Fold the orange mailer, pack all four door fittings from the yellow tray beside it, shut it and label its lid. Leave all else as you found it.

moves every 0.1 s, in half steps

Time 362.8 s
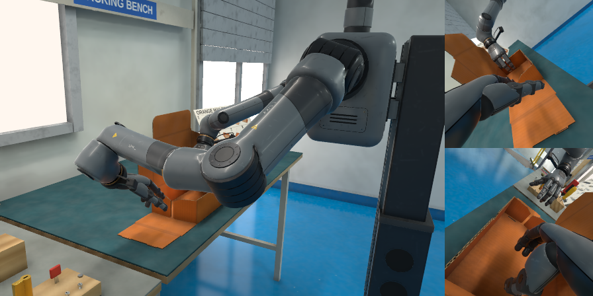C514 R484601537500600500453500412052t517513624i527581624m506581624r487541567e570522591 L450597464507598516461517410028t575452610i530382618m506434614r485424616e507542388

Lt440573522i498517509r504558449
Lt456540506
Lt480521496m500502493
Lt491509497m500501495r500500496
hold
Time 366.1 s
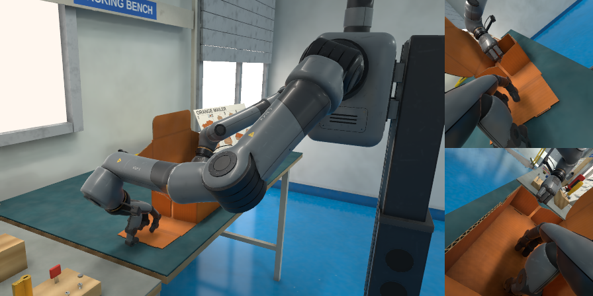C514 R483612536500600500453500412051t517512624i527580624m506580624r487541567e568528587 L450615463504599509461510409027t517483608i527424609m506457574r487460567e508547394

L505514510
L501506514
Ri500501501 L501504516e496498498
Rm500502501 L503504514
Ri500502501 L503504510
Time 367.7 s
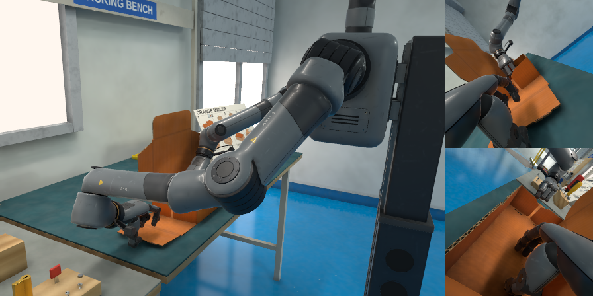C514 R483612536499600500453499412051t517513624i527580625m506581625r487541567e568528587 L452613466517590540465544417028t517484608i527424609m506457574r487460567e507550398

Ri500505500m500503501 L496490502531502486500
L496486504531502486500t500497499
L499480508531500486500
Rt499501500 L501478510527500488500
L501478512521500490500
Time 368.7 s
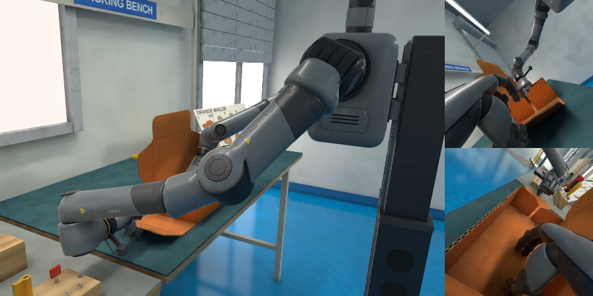C514 R483612537499600499453499412052t517512623i527581625m506581624r487541567e568528587 L452605466529569567473573437025t517482607i527424609m506457574r487460567e503550407

L499496508506500498500
L501488510510500495500
L501484512510500495500t500500501
L503480514
L503478518t500501501
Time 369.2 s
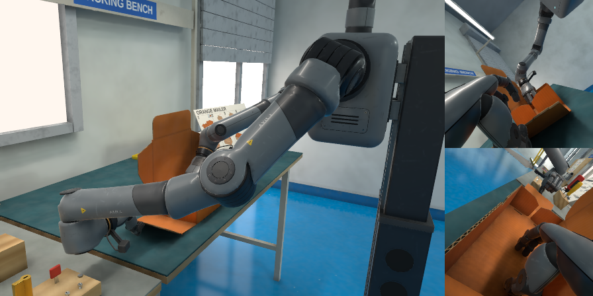C514 R483612537499600500453499412052t517512623i527581625m506581624r487541567e568528587 L453600467530564570474576441026t517483607i527424609m506457574r487460567e504550406

L503478520498500500500
L506478524494500500500e514502475
L508476525490500503500t499500501e516498471
Rm500503502 L510474529490500503500e516500473
L512472533490500503500t499500501
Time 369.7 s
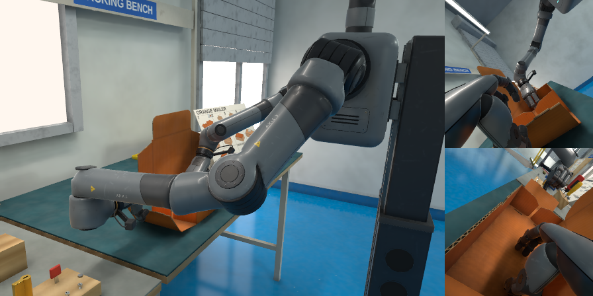C514 R483612536499600500453499412053t517512623i527582625m506581624r487541567e568528587 L455593473528570565472571435027t517483608i527424609m506457574r487460567e509551399

L513470539492500503500
Ri500502500 L515470541492500505500
Ri500501500 L517468545488500505500
Ri500500501 L520470549484500505500
Ri500499500 L522474555484500505500
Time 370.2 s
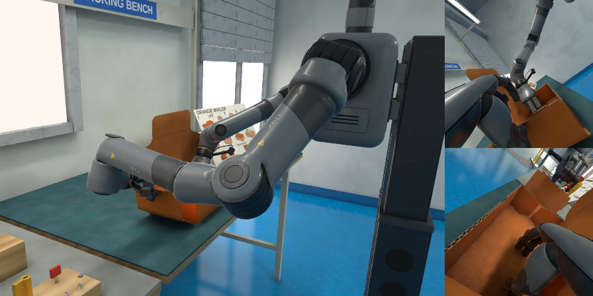C514 R483612536499600500453499412054t517512624i527584625m506581625r487541567e568528587 L460585483525578558469563428027t517484608i527424609m506457574r487460567e511550394

Ri500499500 L527480562486500505500
Ri500498500m500505501 L527484566488500505500e490494505
L527490566492500505500t501499500
L525496564494500502500t501499499
Ri500497500 L525500566494500502500
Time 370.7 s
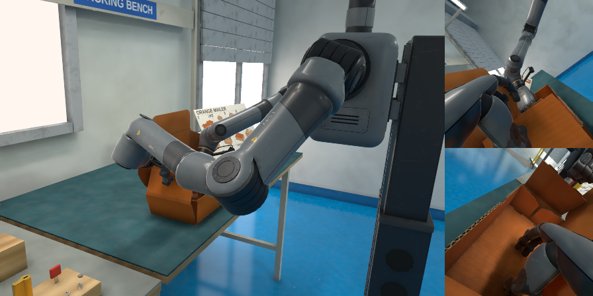C514 R483612536499600500453499412054t517512624i527584625m506581624r487541567e568528587 L468581500521584549466553422027t517483608i527424609m506457574r487460567e508549397

Ri500496500 L527504566494500502500
Rt499503500 L522508557494500502500
Ri500495500 L501500514494498502500
L480486467496498502500
L470478446496500500500
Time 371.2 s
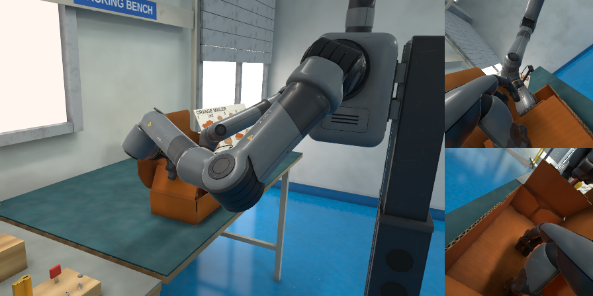C514 R483612536499600500453499412053t517512623i527583625m506581624r487541567e568528587 L470579504518588544465548419026t518483607i527424609m506457574r487460567e507549399

Ri499494500m500505502 L470474444496502500500
L474470446492500503500
L480470445488500505500t499501500e495466460
Rt499504500i499494499 L488480439480500507500e495458454
L491490432471500510500
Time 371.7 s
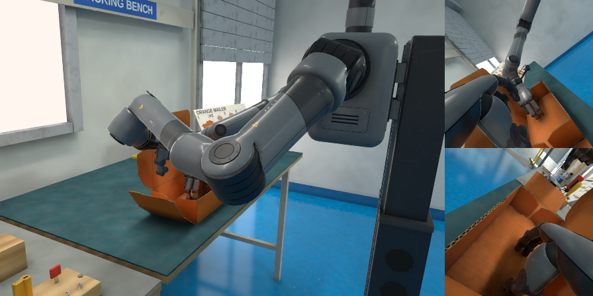C514 R483612536499600500453499412051t517512624i526578624m506581625r487541567e568528587 L466572487513594533463535414027t517484607i527424609m506457574r487460567e506541388

Rm500506501 L493496430467500512500
Ri500502500 L493496436471500512500
Ri500504501m500506502 L493498462482502507500
hold
Ri500504501 L494504502498500498500
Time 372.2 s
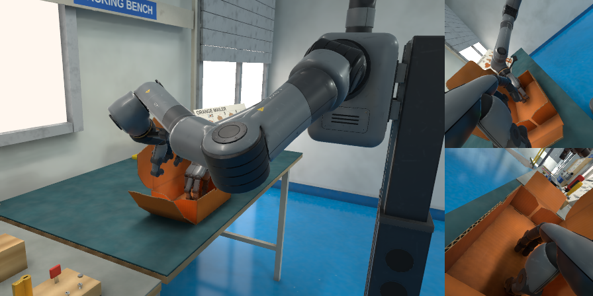C514 R483612537499600500453499412050t517513624i526578625m506582624r487541567e568528587 L465571475506598516461517410027t517484607i527424609m506457574r487460567e506532380

Rm500505502
Ri500505500
hold
Ri501505500m500504502
Rt499502500i500503500 L494504502
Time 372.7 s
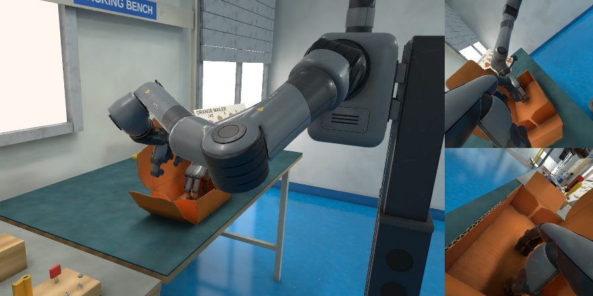C514 R483612537499600500453499412052t517513624i527582625m506581625r487541567e568528587 L465571475507598516461517409027t517484607i527424609m506457574r487460567e506532381

R502524502t499502500i500502500 L492506505
hold
Rt499502500i500499500 L492504503
Ri500498500
hold
Ri500498500 L496502502
Ri500498500 Lt500501503i500498504m500500503
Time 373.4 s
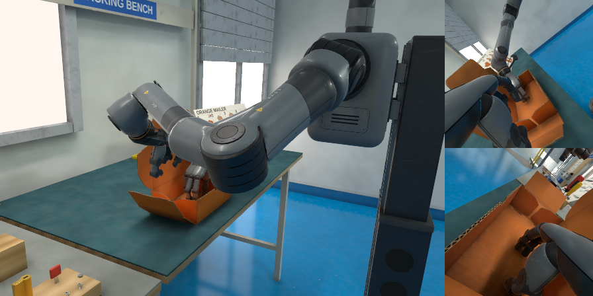C514 R483612536499600500453499412053t517512624i527582625m506581625r487541567e568528587 L465571476507598516461517409027t517484607i527424609m506457574r487460567e506533381

Ri500498500 Lt500507511i501489512m500496520
Ri500498500 Lt500518515i502478514m500475541
Lt500525510i502476508m500452542
Li501487502m500443526
Rm500506501 Lm500467508
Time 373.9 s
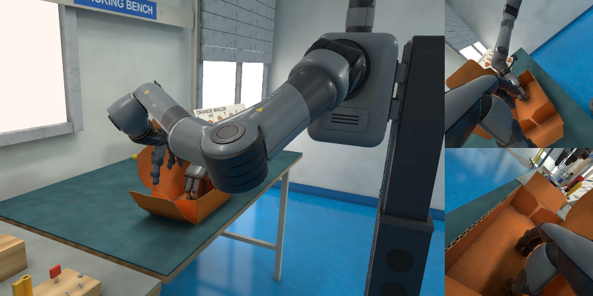C514 R483612536499600500453499412052t517512624i527581625m506581625r487541567e568528587 L465571476507598516461517409088t516508623i529397624m506412624r487460567e506533381

Lt501504499i500497499m500481500
Lt500503500
Ri500498500 Lm500495500
L492504497502500500500t500491501i499507501m500504500
L471516464508500497500t500485502i499514502m500511500
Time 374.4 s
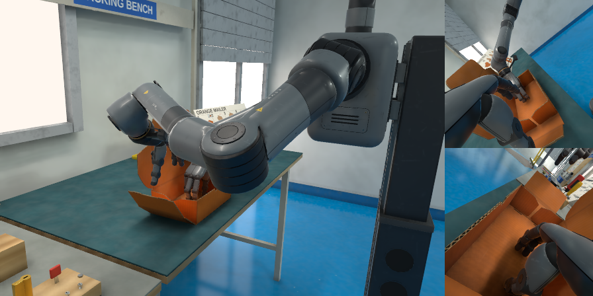C514 R483612536499600500453499412052t517512624i527581625m506581624r487541567e568528587 L464571475507598517461518410096t517511622i529396624m506394624r487460567e506533381

L447530430514500493500t500486502i498516501m500512500
L436536414517500491500i499507500m500512500
Rm500505502 L438536416519502491500i500504500m500505500
L445544430518502493500i500503500m500505500
L456554447514500493500t500498498m500504500
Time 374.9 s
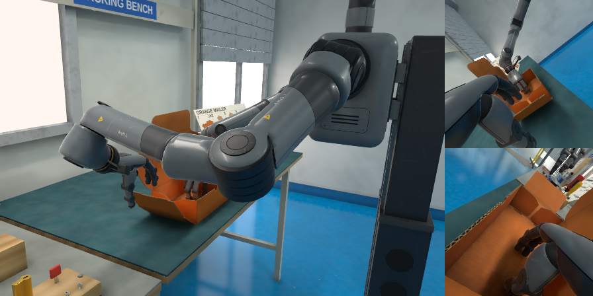C514 R483612536499600500453499412052t517512624i527581625m506581624r487541567e568528587 L452579456513594531462533414070t517496625i527411625m506409624r487460567e509536381

Ri500498500m500506502 L474562474510500493500t500499500i500505500m500506500r500500499
L490564499506500496500t500501499i500501500m500502500r500501500
L501560516504500498500t500499500m500501500r500500501
L508552527t500488500i500504500m500505500r500500499
L515526539502500500500t500498500i500499500m500499500r500499500e504510506
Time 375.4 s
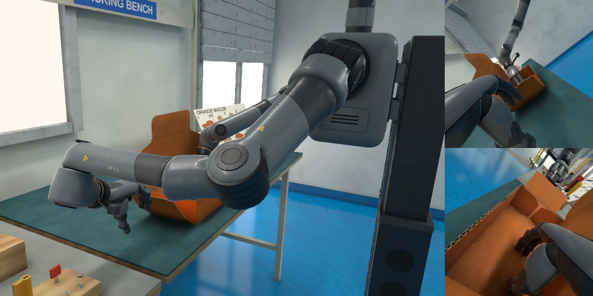C514 R483612536499600500453499412052t517512624i527581625m506581624r487541567e568528587 L449596454517591539464542417061t517493624i527415625m506415624r487460567e508542387

L520500549502500498500
L520484551502498498500r500500501
L522480553504500498500
Rt499503500 L520478551508500497500
L520480551510500495500
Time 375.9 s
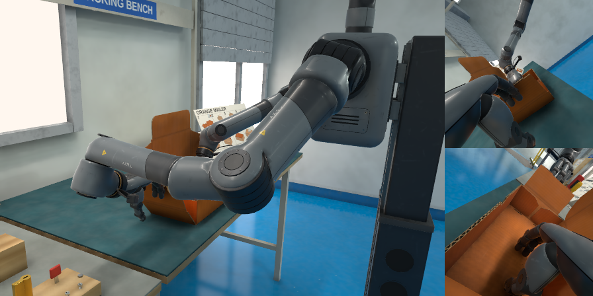C514 R483612536499600500453499412052t517512624i527581625m506581624r487541567e568528587 L456592467518589542464546419064t517494624i527413625m506413624r487460567e510544388

Ri500497501 L520482553512500493500m500499500
L520486553514500493500
Rm500507502 L520492553516500493500
Ri500498500 L522502555518500493500
L522508555518500493500
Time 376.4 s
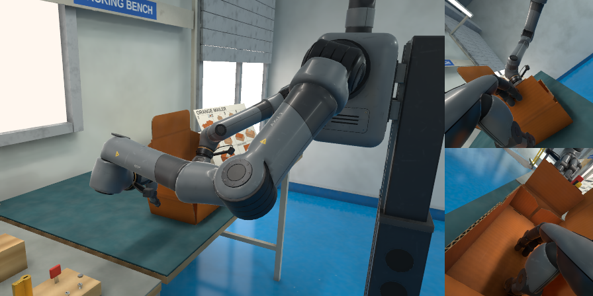C514 R483612536499600499453499412052t517512624i527581625m506581625r487541567e568528587 L462588480523582552467557425064t517494624i527413625m506413624r487460567e512550392

Rt499503500 L520514553514500493500e506520524
L520522553508500495500e504516524
L518528551i500499500e504514524
L517530545496500502500
Ri500498499m500507501 L515528539488500505500
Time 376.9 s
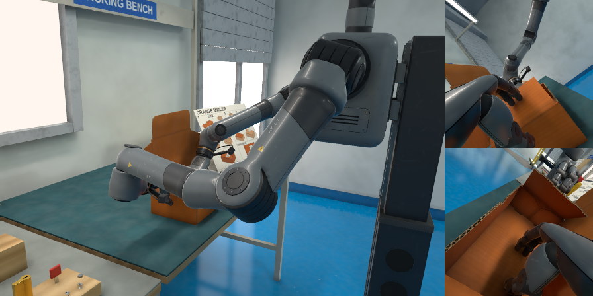C514 R483612536499600499453499412052t517512624i527581625m506581625r487541567e569528587 L469593495525577558469564429065t517494624i527414625m506412624r487460567e513554399

L510526529477498510500
L503522518471498512500
Rt499503500 L499514508480500507500
Ri500501500 L496508504492500503500
Lm500500501
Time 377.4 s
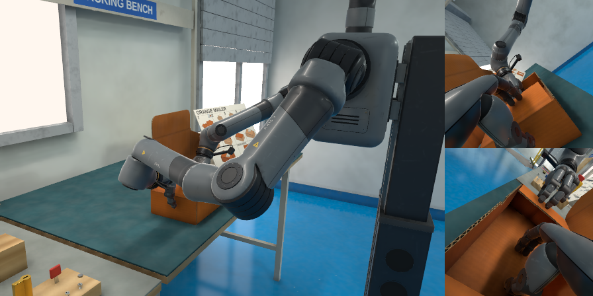C514 R483612537499600500453500412051t517513624i527579624m506582624r487541567e568528587 L471598499519587545465549420065t517494624i527413625m506413624r487460567e511553399

L496504502
Rm500505502
Ri500501501 L496504502498500500500t500497500i500503500m500503500
Rt499502500i500502501 L496506504488500505500t500495500i500505500m500505500
L498508504479500510500i500505500
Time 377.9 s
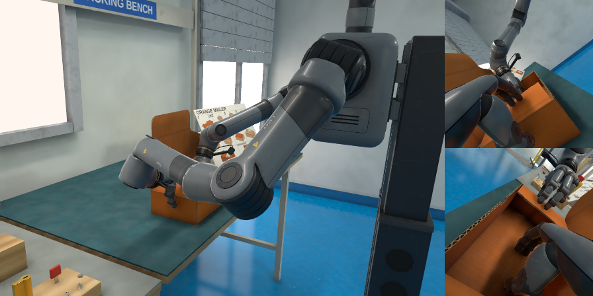C514 R483612537499600500453499412051t517513624i526579625m506582624r487541567e568528587 L471598499519588543465547419063t517492624i527414625m506413625r487460567e510552399

L498508504475500510500t500496500i500505500m500505500
Ri500503500 L498510504473500510500t500496500i500505500m500505500
L498510504475500510500t500496500i500505500m500505500
Rm500504501 L498508502477500510500t500496500i500505500m500505500
Rt499501500i500503500 L498506502484500507500t500496500i500505500m500502500
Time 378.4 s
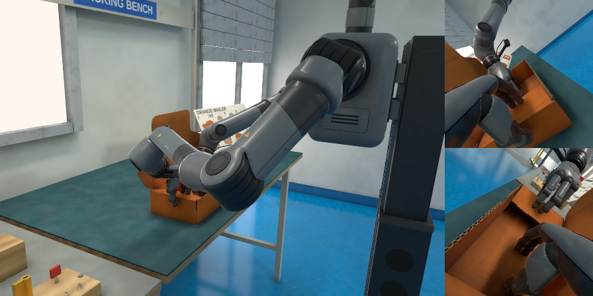C514 R483612537499600500453499412051t517513624i527580625m506582625r487541567e568528587 L471599499508598520461522410049t517485624i526422625m506419625r487460567e505548398

Ri500503500 Lt500496500i500505500m500500499
Ri500503500 Lt500496500i500505500
Lt500501500i499506500
Rm500503502 Lt500500499i500501500
Ri500504500 L496508500492502503500t500493499i500504499m500503500r500500499
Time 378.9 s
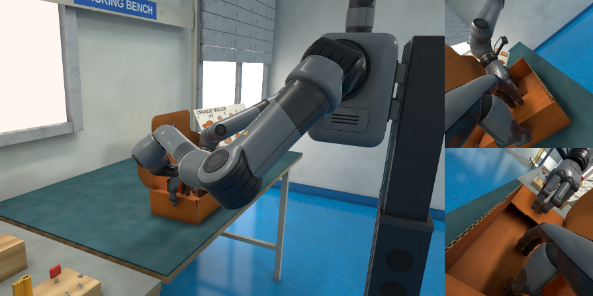C514 R483612537499600500453499412052t517513623i527580624m506582624r487541567e568528587 L471599499507598518461519410047t517484624i526423625m506419624r487460567e505547399

L496512498484502505500r500500498
Rt499501501m500503502 L496514498482500505500r500500497
L496514498482500507500t501497500m500502500
Ri500499501 L496514498482500507500i500505500m500503500
Rt499501500i500498500 L494512498482500507500
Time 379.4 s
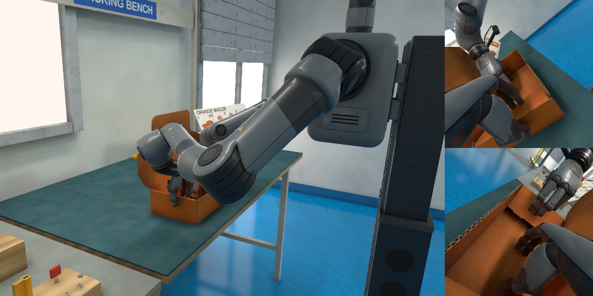C514 R483612536499600500453500412053t517513624i527584625m506581625r487541567e568528587 L471602498501600502460503408039t517478623i526424625m506421624r487460564e502546401

Ri500499500m500502501 L494510498t500497500i500506500m500503500
Rt500505499i500497500m500498500r500500498 L494508498496500500500m500503500
Rt500510499i500495500m500495499r500500497 L494508494496500500500
Rt501512499r500500497 L492508495
Rt500511499r500500497
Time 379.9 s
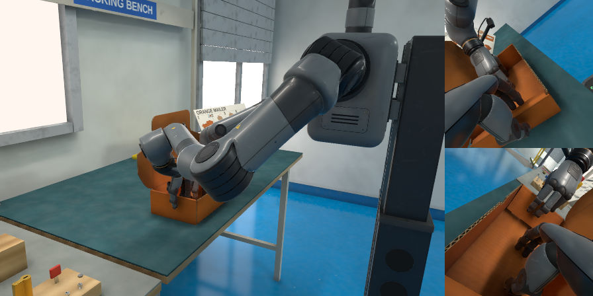C514 R483612536499600500453499412051t517513624i527583625m506577624r487541565e568528587 L470603497498600497460496408034t517475623i526425625m506424624r487460564e501545401

Rt500508499m500501500r500500497 L494506496498500500500i500505499
Rt500505500i500496500r500500497 L492508495t500497500i499507499m500504500
Rt500503500m500502501r500500497 L492508495498500500500
Rt500502500m500502500r500501498 Lt500498499
Rt500501500i500497500m500502500r500500501 Lm500502499
